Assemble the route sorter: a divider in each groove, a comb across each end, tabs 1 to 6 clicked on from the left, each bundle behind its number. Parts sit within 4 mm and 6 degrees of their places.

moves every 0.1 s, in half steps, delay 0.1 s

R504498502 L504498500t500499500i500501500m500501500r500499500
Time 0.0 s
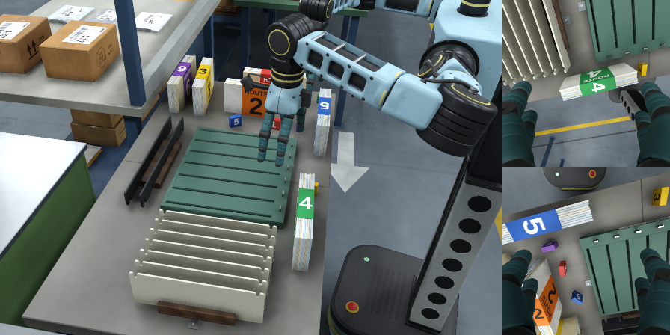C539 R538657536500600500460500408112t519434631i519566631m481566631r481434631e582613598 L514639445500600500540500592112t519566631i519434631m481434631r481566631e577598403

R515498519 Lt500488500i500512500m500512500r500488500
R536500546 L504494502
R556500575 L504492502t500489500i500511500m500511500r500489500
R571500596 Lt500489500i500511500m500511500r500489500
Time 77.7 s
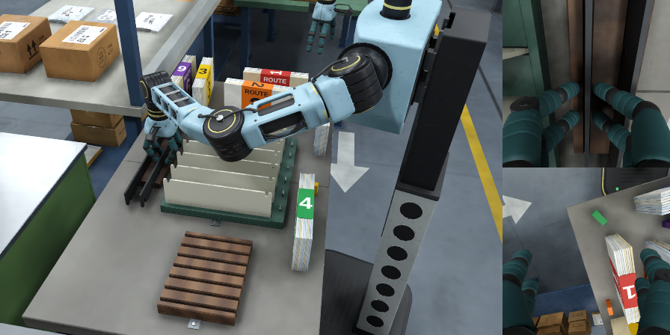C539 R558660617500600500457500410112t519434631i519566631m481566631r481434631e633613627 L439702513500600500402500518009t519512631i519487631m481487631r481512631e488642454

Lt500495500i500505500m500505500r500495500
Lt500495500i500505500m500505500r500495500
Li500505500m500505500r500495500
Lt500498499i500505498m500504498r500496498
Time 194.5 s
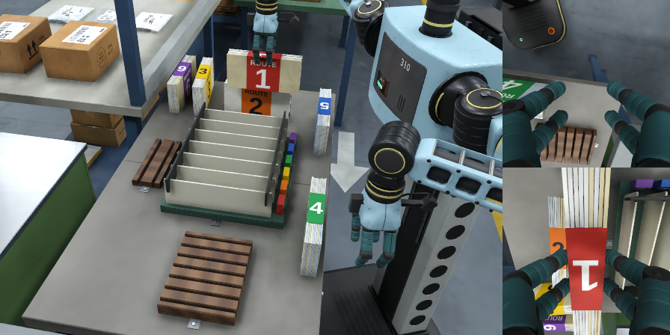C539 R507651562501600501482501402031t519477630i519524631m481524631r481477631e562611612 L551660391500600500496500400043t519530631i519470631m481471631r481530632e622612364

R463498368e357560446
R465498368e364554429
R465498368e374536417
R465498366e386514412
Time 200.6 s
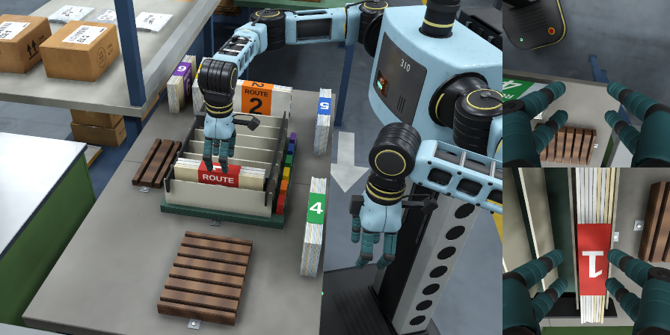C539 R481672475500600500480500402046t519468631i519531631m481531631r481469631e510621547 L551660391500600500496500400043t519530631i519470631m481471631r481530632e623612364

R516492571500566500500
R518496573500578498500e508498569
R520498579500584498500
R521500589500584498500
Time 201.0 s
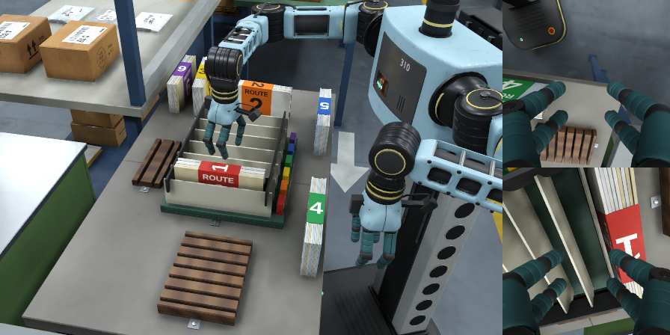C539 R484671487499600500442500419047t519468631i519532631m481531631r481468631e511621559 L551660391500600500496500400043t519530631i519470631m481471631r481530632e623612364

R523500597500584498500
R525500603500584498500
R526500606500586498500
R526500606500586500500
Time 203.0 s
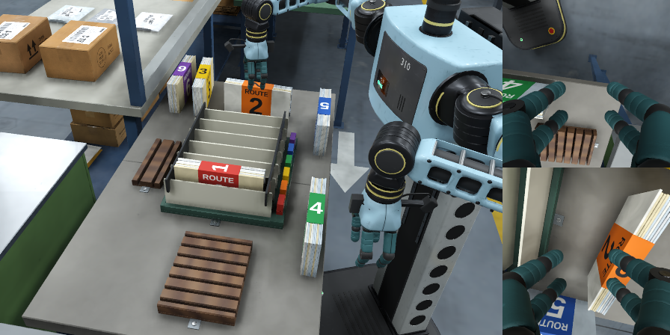C539 R503672573500600500498500600047t519468631i519532631m481532631r481468631e568613613 L551660391500600500496500400043t519530631i519470631m481471631r481530632e622612364

R517512565500564500500
R516522567500538500500
R515526559
hold
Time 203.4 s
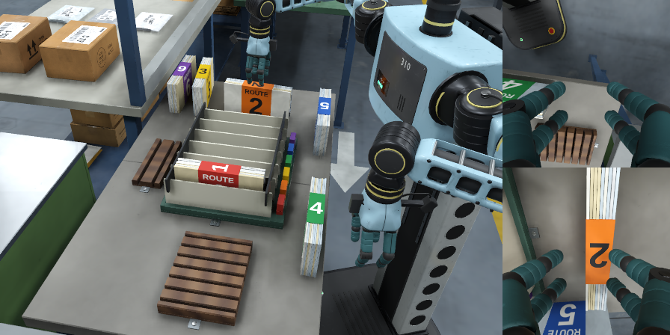C539 R506675584500600499526501597047t519468631i519532631m481532631r481468631e576612614 L551660391500600500496500400043t519530631i519470631m481471631r481530632e622612364

R507508516
R504500504502500500500
hold
hold
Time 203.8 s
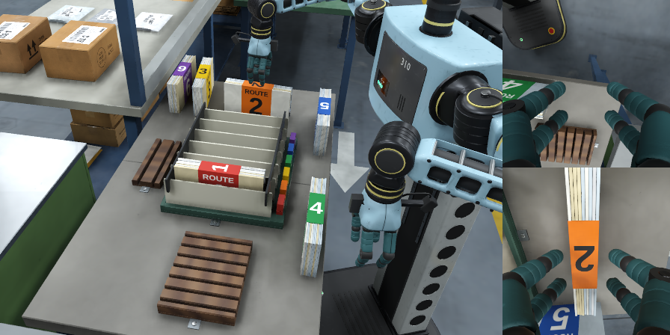C539 R506676586500600500526500596047t519468631i519532631m481532631r481468631e577612614 L551660391500600500496500400043t519530631i519470631m481471631r481530632e622612364

R500514498
R498528496
R498544496
R500548498t500505500i500495500m500495500r500505500
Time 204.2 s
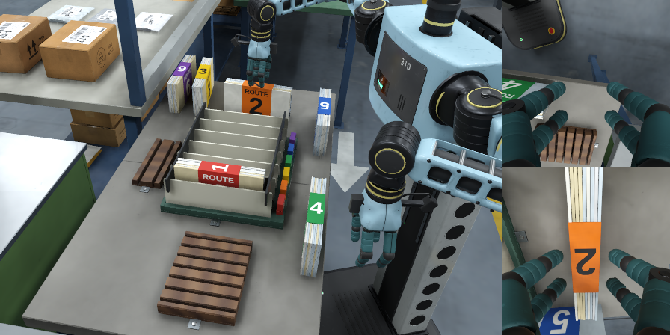C539 R506680585500600500526500596047t519468631i519532631m481532631r481468631e576612614 L551660391500600500496500400043t519530631i519470631m481471631r481530632e622612364

R502538500
Rr500505500
Rt500505500i500495500m500495500r500505500
Rt500505500i500495500m500495500r500505500
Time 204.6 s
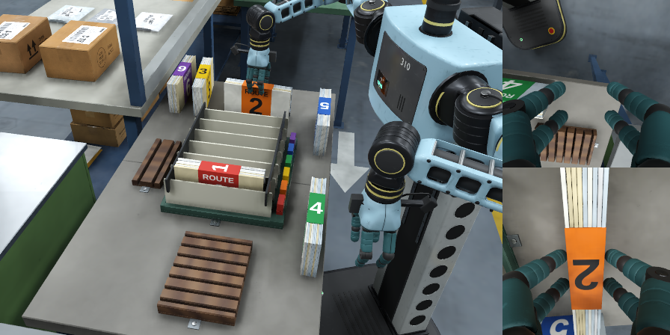C539 R506685585500600500526500596037t519473631i519527631m481527631r481473631e575612614 L551660391500600500496500400043t519530631i519470631m481471631r481530632e622612364

Rt500503499i500496499m500496499r500505499
Rt500509498i500485496m500485496r500516496
Rt500516494i500475490m500475490r500525490
Rt500517494i500474490m500474490r500526489
Rt500515495i500477491m500477491r500524490
R502496500t500513496i500478492m500478492r500522492
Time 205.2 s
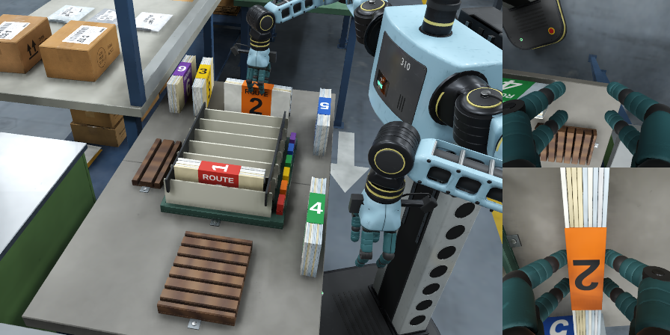C539 R506685585500600500526500596030t519477630i519523630m481523630r481477631e575612614 L551660391500600500496500400043t519530631i519470631m481471631r481530632e622612364

R502490498i500479493m500479493r500521493
R502480498t500512497i500480493m500480493r500520493
R500448496
R500416492i500481493r500519493
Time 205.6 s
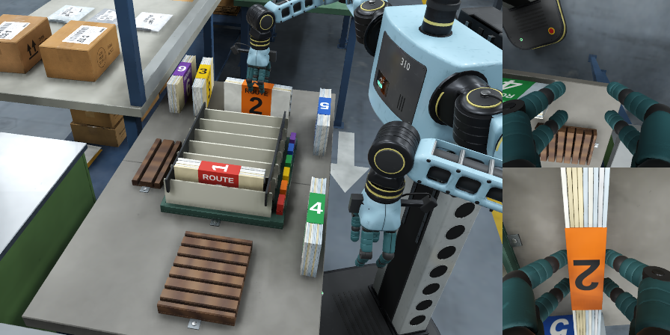C539 R506683585500600500526500596030t519477630i519523630m481523631r481477631e575612614 L551660392500600500496500400043t519530631i519470631m481471631r481530632e622612364

R497388478t500511497i500481494m500481494
R494380466500496500500i500482494m500482494r500518494
R490394453500480498500t500510497i500483494
R491418447500460498500m500483494r500517494
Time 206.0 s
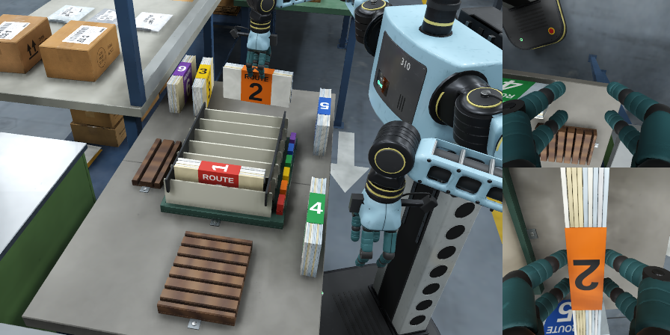C539 R505665581499600500525500597031t519477630i519523630m481524631r481477631e573612614 L551660392500600500496500400043t519530631i519470631m481471631r481530632e622612364

R489440441500440498500
R487454437500426500500
R486466431500418500500
R486474425498414500500
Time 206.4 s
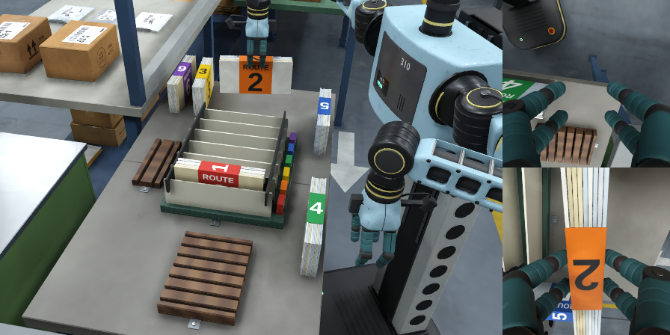C539 R502655572500600501490499599031t519477630i519523630m481524631r481477631e564613613 L551660391500600500496500400043t519530631i519470631m481471631r481530632e622612364

R484484417498414500500
R483490413498414500500
R483496409500414500500
R483496407500416500500e418506462 Le500500502
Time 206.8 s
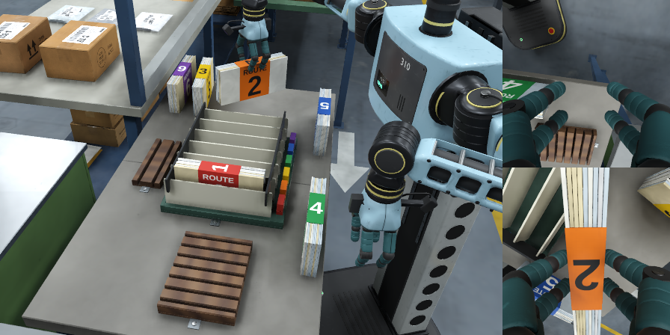C539 R499653557500600500442500582031t519477630i519523630m481524631r481477631e551615608 L551660391500600500496500400043t519530631i519470631m481471631r481530632e622612364

R481498405500416500500
R481496407498416500500
R481498407498414500500
R481498407498414502500
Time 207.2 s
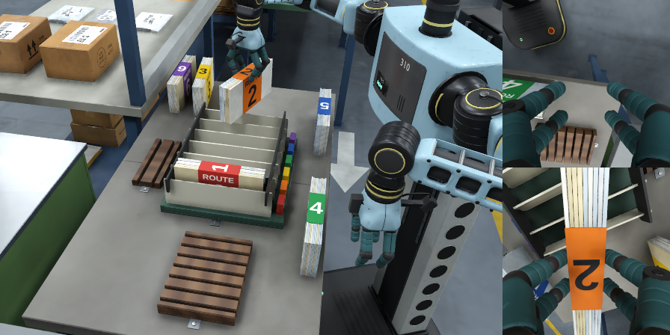C539 R496653541501600501410500543031t519477630i519523630m481524631r481477631e537616600 L551660391500600500496500400043t519530631i519470631m481471631r481530632e623611364

R481498407498414502500
R483496407498416500500
R483496407500416500500e436496429
R483498407500416502500
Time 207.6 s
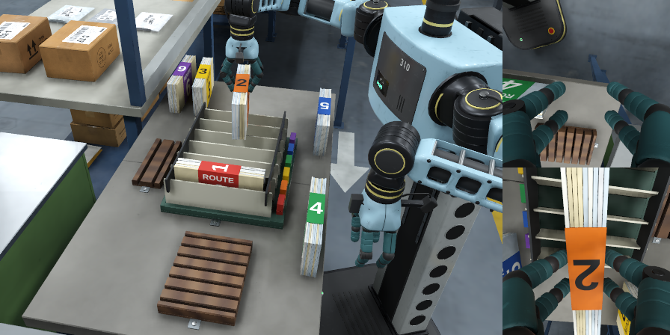C539 R492653525501600500400501494031t519477630i519523630m481524631r481477631e525617589 L551660391500600500496500400043t519530631i519470631m481471631r481530632e623611364

R481498407498414502500
R481498407498414502500
R481496407498414500500
R481498407498414502500
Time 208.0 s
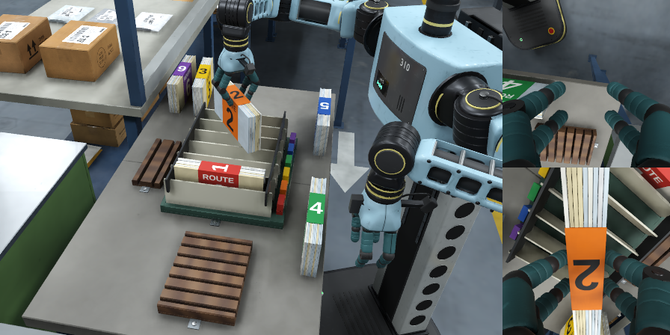C539 R488653509501600501416501446031t519477630i519523630m481524631r481477631e517616575 L551660391500600500496500400043t519530631i519470631m481471631r481530632e623611364

R483498409498414502500
R483498409498416502500
R483496411500416502500
R482496417500422502500
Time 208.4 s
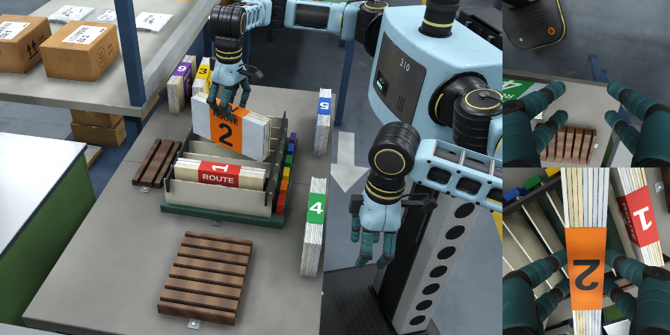C539 R485653493501600500453501412031t519477630i519523630m481524631r481477631e511616560 L551660391500600500496500400043t519530631i519470631m481471631r481530632e623611364

R487498441498446502500e491490441
R495498472498472502500e495494472
Re498496492
R502496504 Le496504498
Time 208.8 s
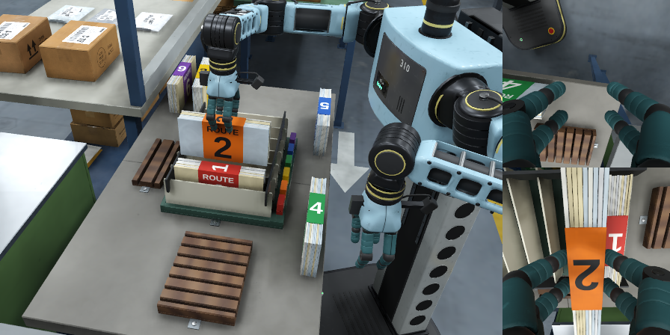C539 R483653483500600501482501402031t519477630i519523630m481524631r481477631e510615553 L551660391500600500496500400043t519530631i519470631m481471631r481530632e623611364

hold
hold
hold
hold
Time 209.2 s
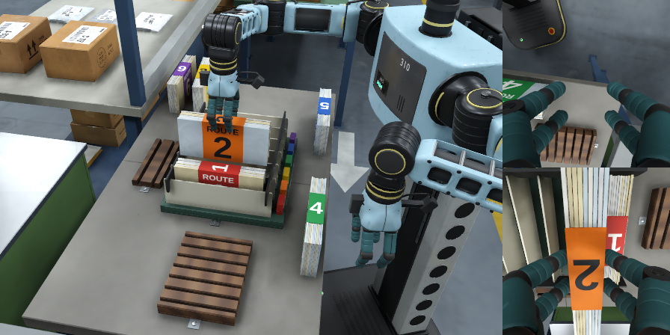C539 R483653483500600500482500402031t519477630i519523630m481524631r481477631e510615553 L551660391500600500496500400043t519530631i519470631m481471631r481530632e623612364

R502514504
R502536506500502498500
R502566506e502524508
R502586504
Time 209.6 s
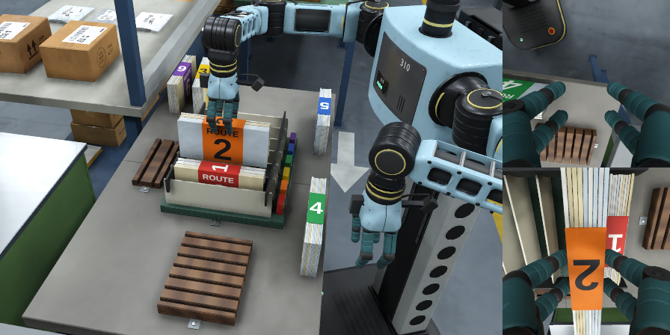C539 R483657483500600500482500402031t519477630i519523630m481524631r481477631e510618553 L551660391500600500496500400043t519530631i519470631m481471631r481530632e623612364

R502592502
R502588502
R502570502
R504552504
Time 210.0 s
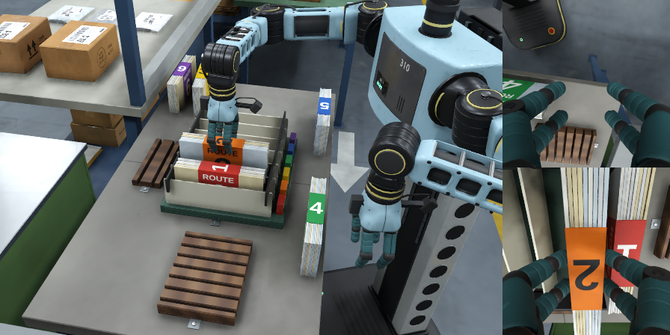C539 R482672483501600501481501402031t519477630i519523630m481524631r481477631e511624554 L551660391500600500496500400043t519530631i519470631m481471631r481530632e623612364

R504534504
R502520504
R502508502
hold
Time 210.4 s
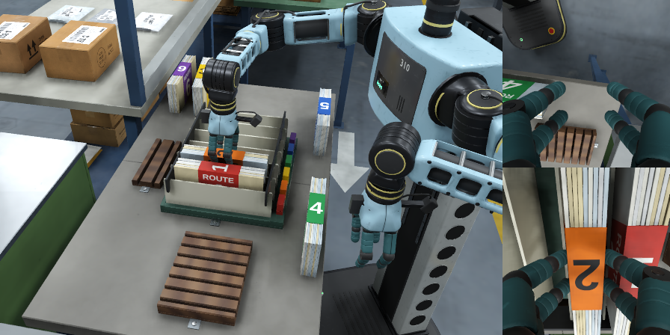C539 R483679484501600500481501402031t519477630i519523630m481523631r481477631e511626555 L551660391500600500496500400043t519530631i519470631m481471631r481530632e623612364

hold
R502500502t500507498i500487496m500487496r500513496
Rt500503499i500496499m500496499r500504499
Rt500499500i500501500m500501500r500499500
Rt500497500i500503500m500503500r500497500
Ri500503500m500503500
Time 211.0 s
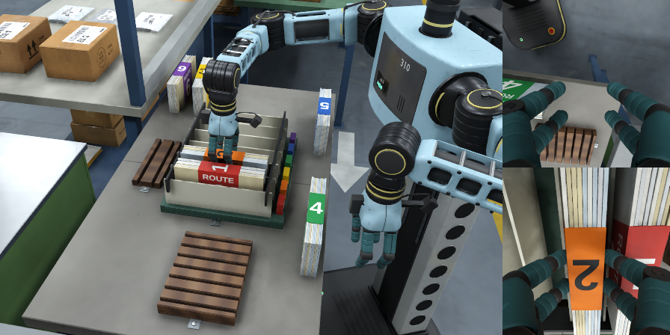C539 R483679484501600500481500402033t519475630i519524630m481524631r481475631e511626555 L551660391500600500496500400043t519530631i519470631m481471631r481530632e623612364

hold
hold
hold
R502496504
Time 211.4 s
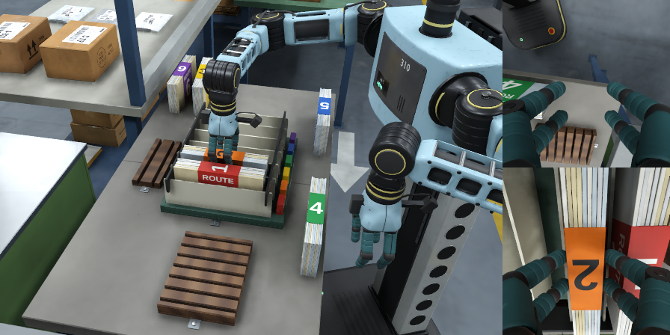C539 R483679484501600500481500402037t519473630i519526630m481526630r481473631e511626555 L551660391500600500496500400043t519530631i519470631m481471631r481530632e623612364

R502478504m500502500
R502458508t500496500i500505500m500505500r500495500
R496454532m500506500
R491464560500506500500t500496500
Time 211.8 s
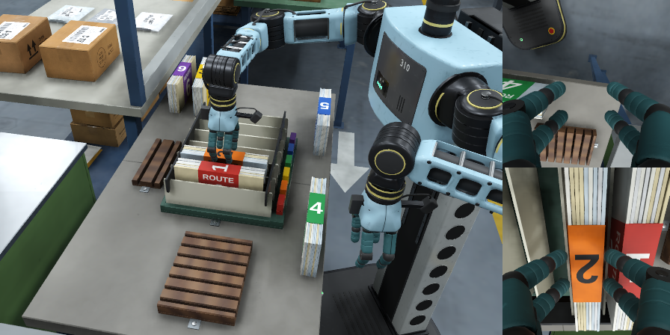C539 R482674485501600500481500402042t519471630i519529630m481530630r481471631e511624556 L551660391500600500496500400043t519530631i519470631m481471631r481530632e623612364

R488480581500520500500i500503501m500502501e513490563
R485490593500534500500e518492571
R482494605500544500500t500499501e524492577
R480496615500548500500
